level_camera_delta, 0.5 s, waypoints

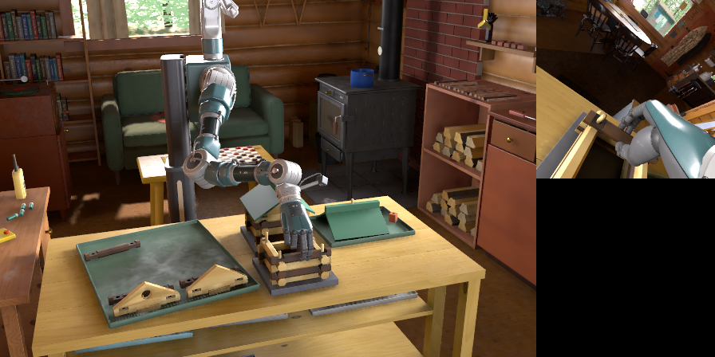R 77 717 1399, 0 100 -3, 26 -3 -97, 18, tips 15 30 124, 24 63 125, 6 63 125, -10 43 56, -22 41 51. Base. Camera 810, -1 34 94, 100 2 0

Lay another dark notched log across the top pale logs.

R500495500500500500509t500496500i500505500m500504500r500498502l500500501 B500500500
